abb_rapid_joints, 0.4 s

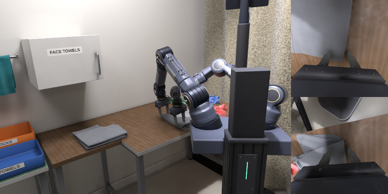R joints -54 85 20 59 -43 67 51, 310 289 49, 9 -12 -99, -58 80 -15, 54. L joints 25 40 -8 92 -5 36 9, 467 404 50, 9 -13 -99, -58 80 -16, 54. Torso joints 536. Base. Camera -1137 306 665, 95 14 -28, 13 -99 -6
T_ROB_R: MoveAbsJ [-54.0,85.4,20.5,59.4,-42.5,66.8,50.7], vmax, fine, tool0;
T_ROB_R: g_MoveTo 54.1;
T_ROB_L: MoveAbsJ [25.1,40.5,-7.8,92.5,-5.4,36.4,8.6], vmax, fine, tool0;
T_ROB_L: g_MoveTo 53.9;
Set_torso [535.8];
Set_base [0.0,0.0,0.0];

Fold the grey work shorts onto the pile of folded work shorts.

T_ROB_R: MoveAbsJ [-53.6,87.6,19.4,59.2,-43.2,64.3,50.9], vmax, fine, tool0;
T_ROB_L: MoveAbsJ [25.6,43.9,-7.7,91.8,-5.2,33.5,8.5], vmax, fine, tool0;
Set_base [0.0,-0.2,0.0];
